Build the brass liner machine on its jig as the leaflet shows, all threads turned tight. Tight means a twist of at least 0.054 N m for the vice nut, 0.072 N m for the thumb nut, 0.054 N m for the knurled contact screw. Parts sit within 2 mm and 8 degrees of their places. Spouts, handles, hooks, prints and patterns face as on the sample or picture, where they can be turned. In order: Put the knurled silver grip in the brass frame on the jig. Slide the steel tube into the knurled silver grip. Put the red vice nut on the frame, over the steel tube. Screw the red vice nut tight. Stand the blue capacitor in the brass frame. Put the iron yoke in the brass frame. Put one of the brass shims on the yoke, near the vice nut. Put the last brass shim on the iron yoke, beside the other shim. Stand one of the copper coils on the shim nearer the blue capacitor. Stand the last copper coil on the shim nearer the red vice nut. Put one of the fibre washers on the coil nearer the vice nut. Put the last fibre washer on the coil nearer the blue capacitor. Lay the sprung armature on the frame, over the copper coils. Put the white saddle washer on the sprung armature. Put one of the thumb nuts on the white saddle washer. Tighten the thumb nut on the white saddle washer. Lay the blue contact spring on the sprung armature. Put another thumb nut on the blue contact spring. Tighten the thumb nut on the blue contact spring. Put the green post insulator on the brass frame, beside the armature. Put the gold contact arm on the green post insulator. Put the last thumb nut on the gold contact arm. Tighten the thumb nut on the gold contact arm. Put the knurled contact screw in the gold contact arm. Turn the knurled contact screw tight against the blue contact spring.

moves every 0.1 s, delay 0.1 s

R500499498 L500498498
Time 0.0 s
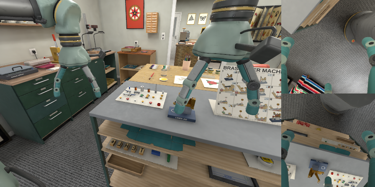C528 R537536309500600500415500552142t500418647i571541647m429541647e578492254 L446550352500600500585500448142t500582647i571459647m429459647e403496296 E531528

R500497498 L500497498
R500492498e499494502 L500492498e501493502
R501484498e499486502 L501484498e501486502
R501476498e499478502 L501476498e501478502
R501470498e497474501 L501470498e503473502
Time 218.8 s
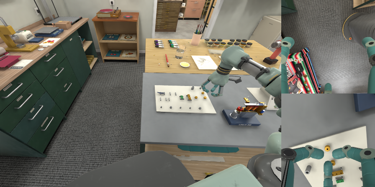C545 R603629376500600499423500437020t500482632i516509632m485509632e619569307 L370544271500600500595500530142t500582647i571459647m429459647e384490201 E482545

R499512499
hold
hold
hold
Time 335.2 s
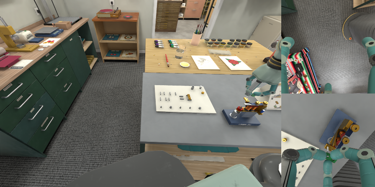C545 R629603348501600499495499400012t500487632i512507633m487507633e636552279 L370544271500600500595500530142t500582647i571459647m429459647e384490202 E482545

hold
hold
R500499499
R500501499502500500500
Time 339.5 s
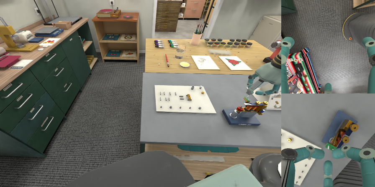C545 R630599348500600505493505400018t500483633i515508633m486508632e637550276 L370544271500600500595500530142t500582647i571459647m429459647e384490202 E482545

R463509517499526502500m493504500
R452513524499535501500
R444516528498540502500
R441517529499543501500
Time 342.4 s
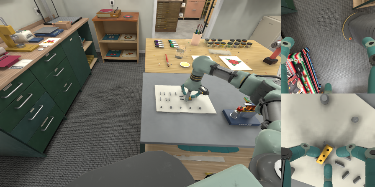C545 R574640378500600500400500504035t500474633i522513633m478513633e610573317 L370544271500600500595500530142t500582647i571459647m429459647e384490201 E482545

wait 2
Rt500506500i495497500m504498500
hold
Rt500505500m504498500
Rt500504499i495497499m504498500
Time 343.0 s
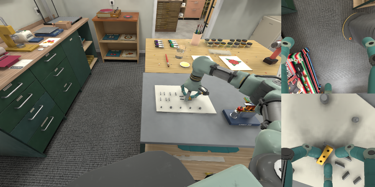C545 R574640378500600500400500504028t500478633i519511633m480511633e610573317 L370544271500600500595500530142t500582647i571459647m429459647e384490201 E482545

Rt500503500i495497500m504498500
Rt500503500i495497500m504497500
Rt500499500i496497500m504497500
Ri500500499m504497500
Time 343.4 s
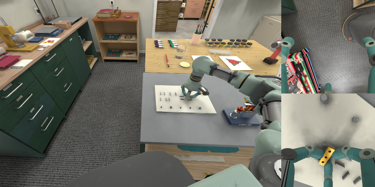C545 R574640378500600500400500504019t500482633i514508633m484509633e609573317 L370544271500600500595500530142t500582647i571459647m429459647e384490201 E482545

Rm505497499
Rm505497500
Rt500501499i499499499m501499499
Rt500504498i496497498m502498498
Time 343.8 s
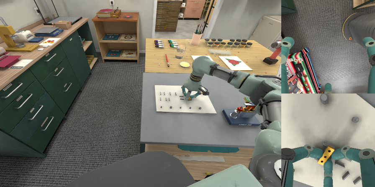C545 R574640378500600500400500504016t500480633i514508632m489507633e610573317 L370544271500600500595500530142t500582647i571459647m429459647e384490201 E482545

Rt500505497i494496497m503498496
Rt500505498i496497498m503497497
hold
hold
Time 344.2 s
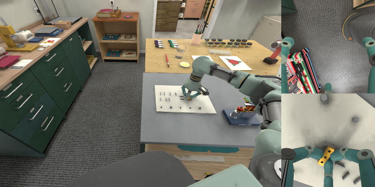C545 R574640378500600500400500504012t500482632i510507631m490507631e609573317 L370544271500600500595500530142t500582647i571459647m429459647e384490201 E482545

R500487498
R502475497
R511459492
R522452485
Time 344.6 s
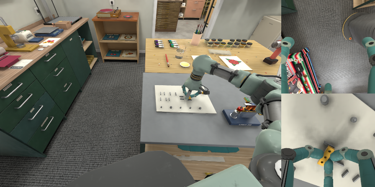C545 R574637377500600500400500505012t500482632i510507631m490507631e610572316 L370544271500600500595500530142t500582647i571459647m429459647e384490201 E482545

R534450478
R540453473i499497499m501496499
R544456471
R545458470
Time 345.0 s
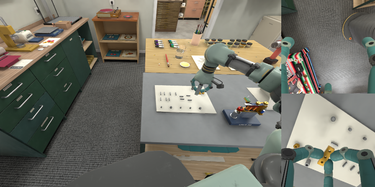C545 R584621371500600501400500504012t500482632i510507631m490506631e619564309 L370544271500600500595500530142t500582647i571459647m429459647e384490201 E482545

R546459470
R547462469
R550467467
R552473465
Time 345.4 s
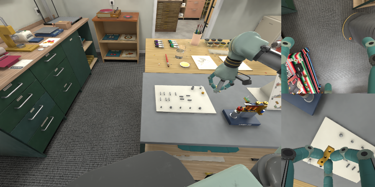C545 R600607361500600501400500504012t500482633i510507631m490506632e628557297 L370544271500600500595500530142t500582647i571459647m429459647e384490202 E482545

R554478464
R553481465
R547490471500501500500
R537502479
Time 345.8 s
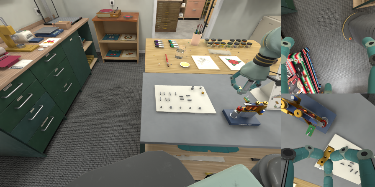C545 R618599349500600501400500504012t500482633i510507631m490506632e635553282 L370544271500600500595500530142t500582647i571459647m429459647e384490202 E482545

R522512490
R510516498
R502512502
hold
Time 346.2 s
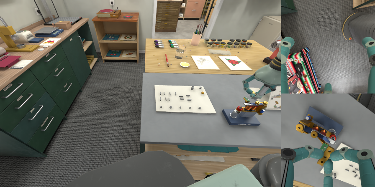C545 R628601345499600500400499505012t500482633i510507631m490506632e637552275 L370544271500600500595500530142t500582647i571459647m429459647e384490202 E482545

hold
hold
Rt500505497i500496499
hold
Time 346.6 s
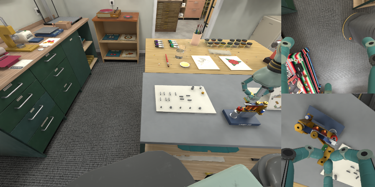C545 R628603345500600500400500505012t500482633i510507631m490506632e637552275 L370544271500600500595500530142t500582647i571459647m429459647e384490202 E482545

R499501498499499499500
R499503498497498497500
R499505498496497496500
R500505498
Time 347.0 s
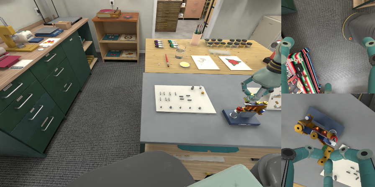C545 R628604345501600499400501504012t500482632i511506631m490506632e637552276 L370544271500600500595500530142t500582647i571459647m429459647e384490202 E482545

R500506498498498498500
R500506498
R499506498
R499505499500500499500
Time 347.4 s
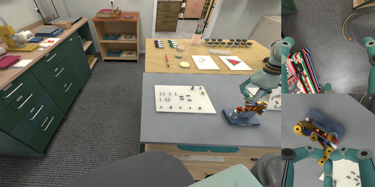C545 R628606344504600496400504502012t500482632i511506631m490506632e637552277 L370544271500600500595500530142t500582647i571459647m429459647e384490202 E482545

R499506499
R500506499
R500497499
Rm499497501
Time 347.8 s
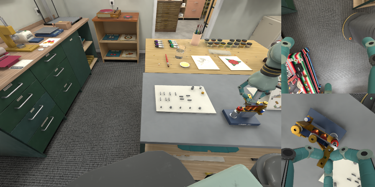C545 R628609345505600496400505502012t500482632i511507632m491506631e637553278 L370544271500600500595500530142t500582647i571459647m429459647e384490202 E482545

hold
hold
hold
hold
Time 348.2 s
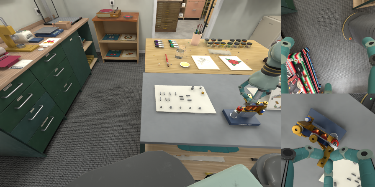C545 R628607344505600496400505502012t500482632i511507632m490506632e637552277 L370544271500600500595500530142t500582647i571459647m429459647e384490202 E482545

R499493499
R499490499m501496498
R499490499
R500494498
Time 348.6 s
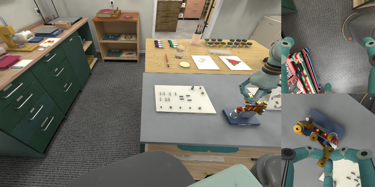C545 R628606345505600496400505502012t500482632i511507632m491506632e636552278 L370544271500600500595500530142t500582647i571459647m429459647e384490202 E482545

hold
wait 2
R500498499499500500500
R500499499496500500500
R499499499491501501500
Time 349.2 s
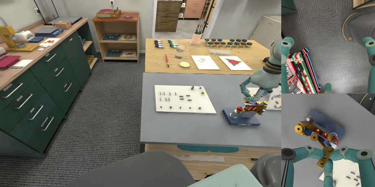C545 R628605344505600495400505502012t500482632i511507632m491506632e636552278 L370544271500600500595500530142t500582647i571459647m429459647e384490202 E482545

R499500500488501501500
R500500500487501501500
R500502499489500500500
R500504499492501500500
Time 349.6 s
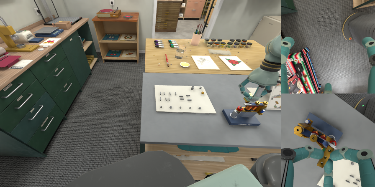C545 R628605344503598482400504502012t500482632i511507632m491506632e633555286 L370544271500600500595500530142t500582647i571459647m429459647e384490202 E482545

R499505498495500500500
R500506498
R499506498
R499498499
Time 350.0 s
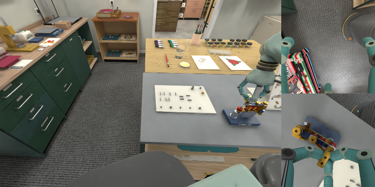C545 R628607344503597476400503502012t500482632i511507632m491506632e633555288 L370544271500600500595500530142t500582647i571459647m429459647e384490202 E482545

hold
hold
R500498498
hold
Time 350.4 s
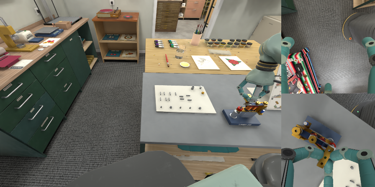C545 R628607344503597476400504502012t500482632i510507632m491506632e632555288 L370544271500600500595500530142t500582647i571459647m429459647e384490202 E482545

hold
hold
R499496499
R499493499
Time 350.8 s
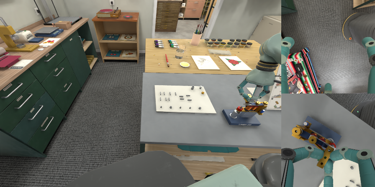C545 R628607344503597476400504502012t500482632i510507632m491506632e633555288 L370544271500600500595500530142t500582647i571459647m429459647e384490202 E482545

R499491499
R500491499
hold
hold
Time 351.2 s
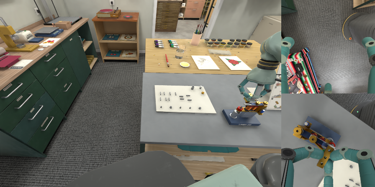C545 R628605344503597476400503502012t500482632i510507632m491506632e632555288 L370544271500600500595500530142t500582647i571459647m429459647e384490202 E482545

hold
hold
R499500499
R499502499500500499500
R499504499500500498500
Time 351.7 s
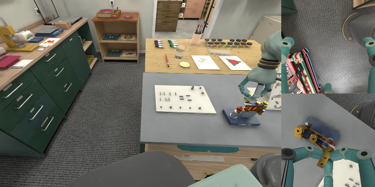C545 R628605344503597476400504502012t500482632i510507632m491506632e632555288 L370544271500600500595500530142t500582647i571459647m429459647e384490202 E482545

R499505498
R499506498
R500506498
R500505499
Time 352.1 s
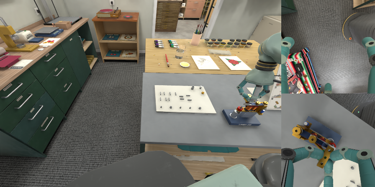C545 R628607344505597476400505502012t500482632i510507632m491506632e632555288 L370544271500600500595500530142t500582647i571459647m429459647e384490202 E482545

R500505499
R499497499
hold
hold
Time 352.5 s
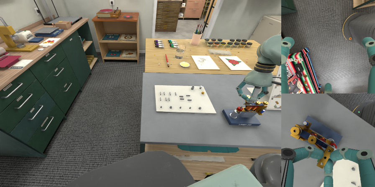C545 R628608344504597476400505502012t500482632i510507632m491506632e632556288 L370544271500600500595500530142t500582647i571459647m429459647e384490202 E482545

R500497498
hold
hold
R500499498
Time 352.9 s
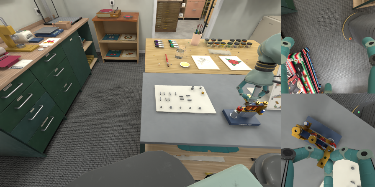C545 R628608344505597476400505502012t500482632i510507632m491506632e632556288 L370544271500600500595500530142t500582647i571459647m429459647e384490202 E482545

R500502498
R500504498
R499506499
R499505499
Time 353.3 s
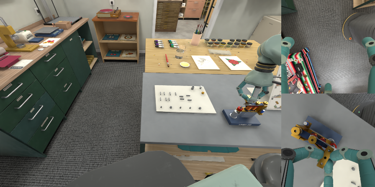C545 R628609344505597476400505502012t500482632i510507632m491506632e632556288 L370544271500600500595500530142t500582647i571459647m429459647e384490202 E482545

hold
R500501498
R500498498
Ri499496498m499497501
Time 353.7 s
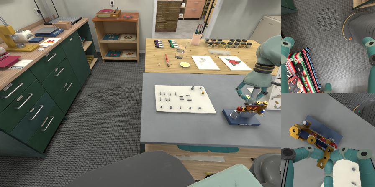C545 R628610344505597476400505502011t500482632i510506631m491506631e633556288 L370544271500600500595500530142t500582647i571459647m429459647e384490202 E482545

hold
hold
hold
hold
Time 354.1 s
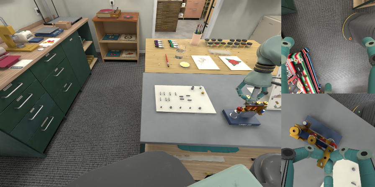C545 R628609344505597476400505502012t500482632i510506631m491506632e633556288 L370544271500600500595500530142t500582647i571459647m429459647e384490202 E482545

Rt500503499i500498499m500498500
Rt500501500i500499500m500499500
Rt500499500i501501500m499501500
Rt500497500i503501500m497501500
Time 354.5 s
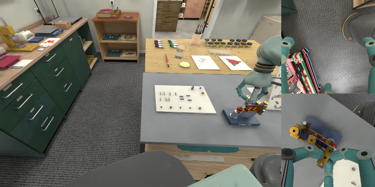C545 R628609344505597476400505502012t500481633i510507631m491507632e633556288 L370544271500600500595500530142t500582647i571459647m429459647e384490202 E482545

Rt500497499i503501500m497501500
Rm497501500
Rt500500499
Rt500502500
